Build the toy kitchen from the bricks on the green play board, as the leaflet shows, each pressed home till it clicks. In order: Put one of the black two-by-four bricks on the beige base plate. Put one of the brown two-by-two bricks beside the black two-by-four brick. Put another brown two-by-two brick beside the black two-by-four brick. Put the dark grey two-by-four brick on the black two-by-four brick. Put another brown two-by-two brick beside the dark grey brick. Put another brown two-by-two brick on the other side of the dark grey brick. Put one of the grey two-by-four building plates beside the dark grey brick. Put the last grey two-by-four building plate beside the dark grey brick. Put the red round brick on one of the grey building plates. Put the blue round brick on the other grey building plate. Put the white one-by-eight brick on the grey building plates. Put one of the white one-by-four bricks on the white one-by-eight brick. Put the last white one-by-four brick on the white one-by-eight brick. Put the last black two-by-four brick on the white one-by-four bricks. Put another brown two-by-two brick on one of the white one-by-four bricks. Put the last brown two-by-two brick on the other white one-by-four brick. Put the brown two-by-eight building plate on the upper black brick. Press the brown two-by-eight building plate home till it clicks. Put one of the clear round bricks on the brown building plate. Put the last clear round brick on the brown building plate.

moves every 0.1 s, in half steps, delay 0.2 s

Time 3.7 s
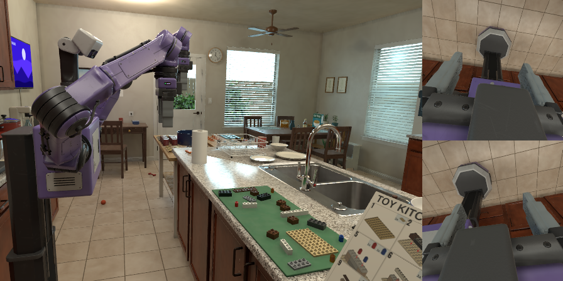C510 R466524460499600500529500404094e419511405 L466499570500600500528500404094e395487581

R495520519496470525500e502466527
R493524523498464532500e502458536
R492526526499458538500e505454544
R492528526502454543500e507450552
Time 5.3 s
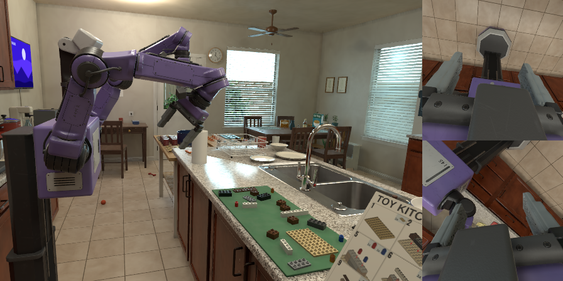C510 R469535470440579512570559459094e420485443 L466499570500600500528500404094e395487581

R539490403479586480500e479484570
R541480400469594471500e478486573
R542466394464596466500e477490576
R539450392460594459500e474492575
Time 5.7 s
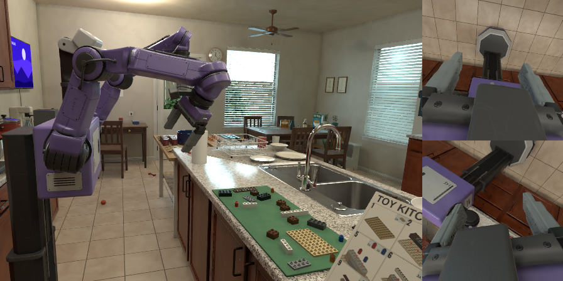C510 R475534458454584529555552435094e418482454 L466499570500600500528500404094e395487581

R532436391460588456500e475496572
R523424392459580454500e474498571
R512414398462572455500e476502565
R503410406465564456500e477502560
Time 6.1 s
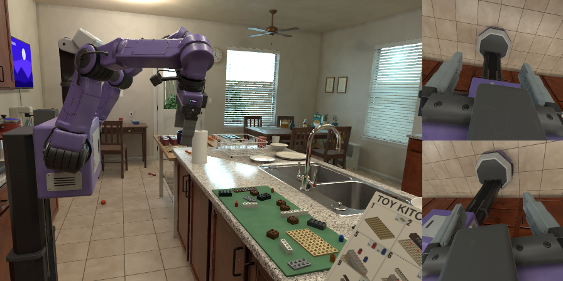C510 R481527442487596526523528407094e414480465 L466499570500600500528500404094e395487581

R496410417469554458500e477504553
R490416432472546461500e481504546
R488426444476536467500e483506538
R489438458482528473500e488504530
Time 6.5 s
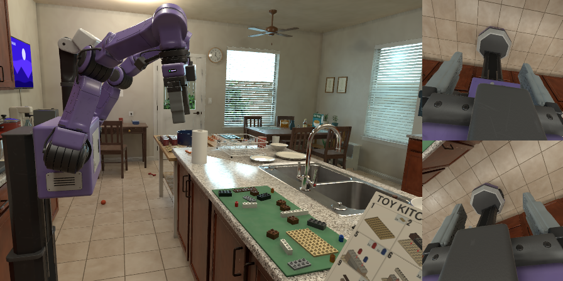C510 R482514428516598508494509401094e411481474 L466499570500600500528500404094e395487581

R490456471487518482500
R494472482491512489500
hold
hold
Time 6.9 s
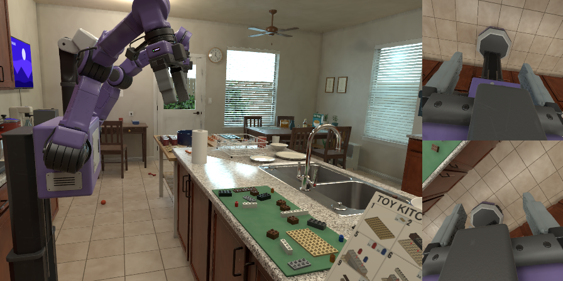C510 R480504421530595495480501402094e408481479 L466499570500600500528500404094e395487581

R499500498500500500500
R500500500
hold
hold
B503500500
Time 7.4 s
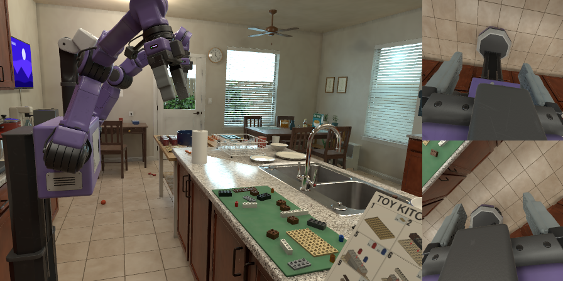C510 R480503420531595493479500402094e408481480 L466499570500600500528500404094e395487581

B511500499
B524500497
B537500495
B548500494
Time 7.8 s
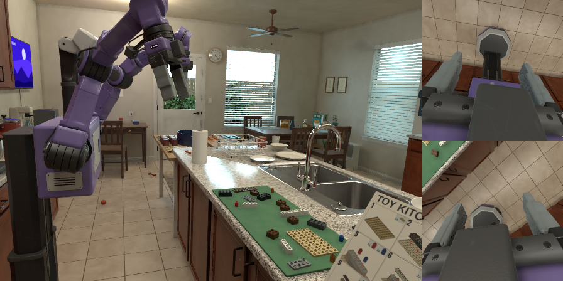C510 R480503421531595493479500402094e409481481 L466498570501600500528500404094e396487581

B557500493
B563499492
B567499491
B567499492
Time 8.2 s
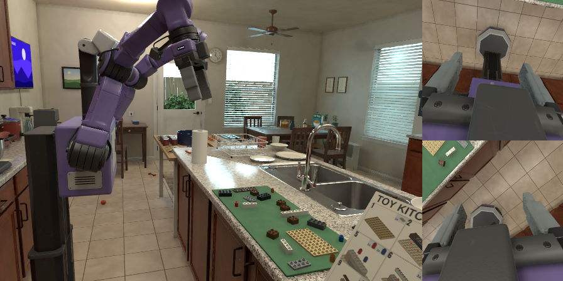C510 R497503424531595493478500403094e427481485 L486498574500600500526500404094e415487586

B565500494
B561500494
B554500494
B545500493
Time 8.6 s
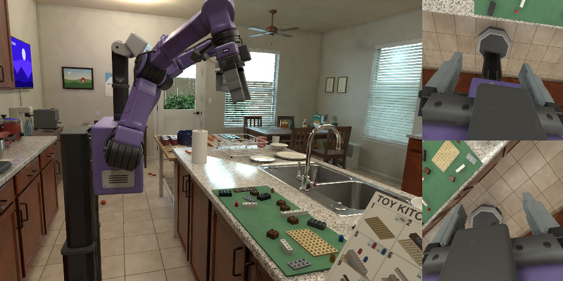C510 R525503429531595492475500403094e458481492 L517499579500600500524500403094e449487593

B534500495
B521500497
B508500500
B501500509
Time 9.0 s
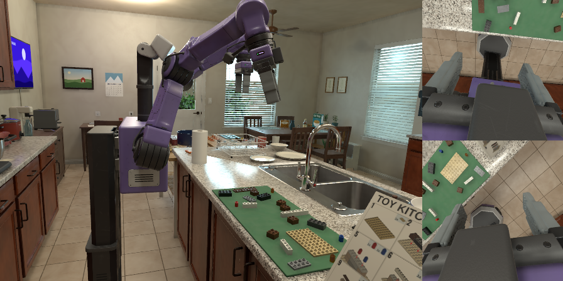C510 R541504431530595492474500404094e471481494 L535499581500600500523500403094e463487596

B499500523
L495498503 B500500540
B500500553
R508502509 B500500564
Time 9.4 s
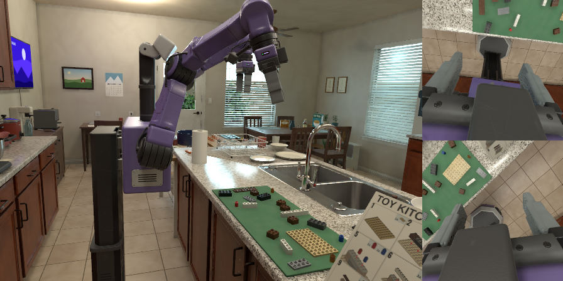C510 R543503433531595493476500403094e474481496 L534498583500600500525500403094e464487597

R505500509 L502502508 B500500571
B500500575
B500500576
B500500573
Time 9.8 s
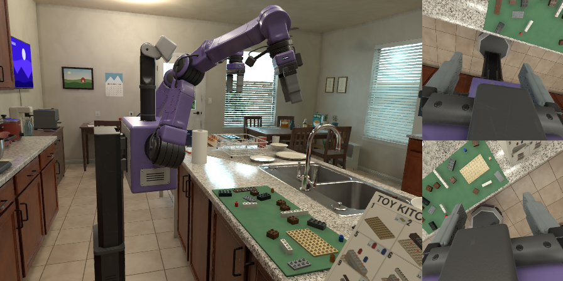C510 R560504456531595498493500400094e479481505 L524499603500600500541500409094e452487603

B500500566
B500500556
B500500544
R500500496 B500500530
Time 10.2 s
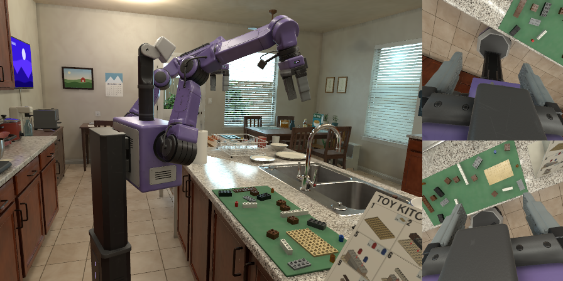C510 R571503486531595504514500401094e483481517 L506499622501600500559499419094e436487607

R499500494 L501498495 B500500514
R499500491
hold
hold
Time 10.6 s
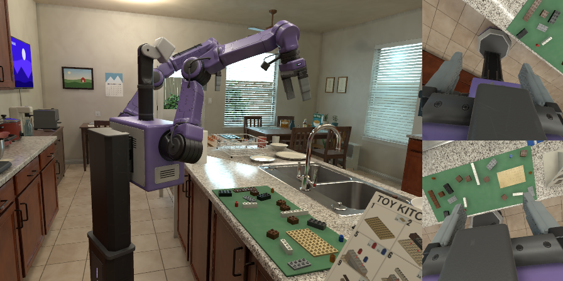C510 R575503501531595507523500403094e485481523 L497499630501600500567499426094e429487608

R500500500
hold
L498500501
hold
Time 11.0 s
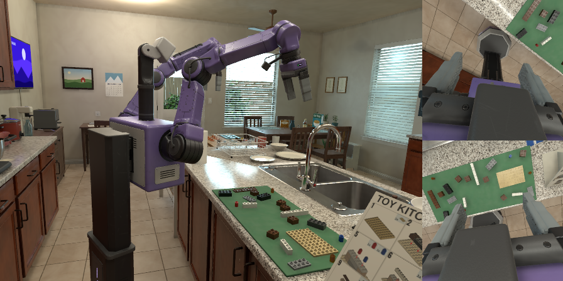C510 R575503499531595507523500403094e485481523 L498498629500600500567500425094e429487608

hold
hold
hold
hold
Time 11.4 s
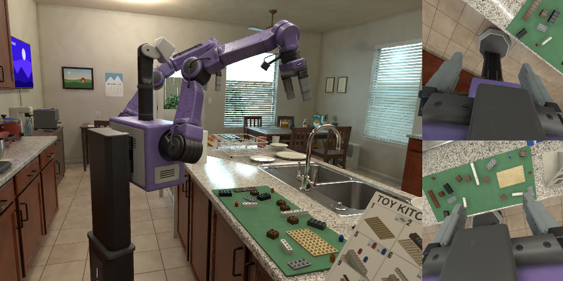C510 R575503500531595507523500403094e485481523 L498499629500600500567500425094e429487608

R492516518496496509500
R484534537490490522500
R476562565483484538500
R468582588477478553500
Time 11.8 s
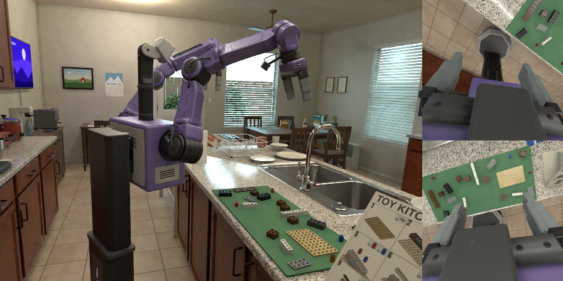C510 R575503500530595507523500403094e485481523 L498499629500600500567500425094e429487608

R462596606476474562500e538522538
R460598609477474567500e546526536
R464582593480478558500e544522528
R470562568487484545500e536518518
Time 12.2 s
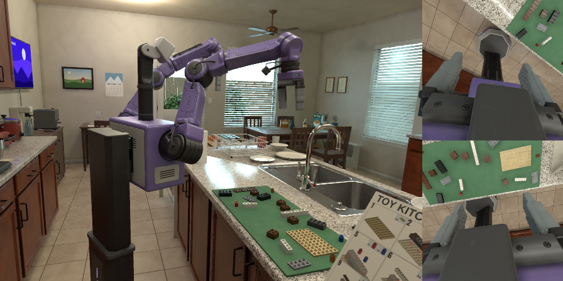C510 R571514512507600499533497406094e488483527 L498498629500600500567500425094e429487608

R481538539493490527500
hold
R495506507
hold
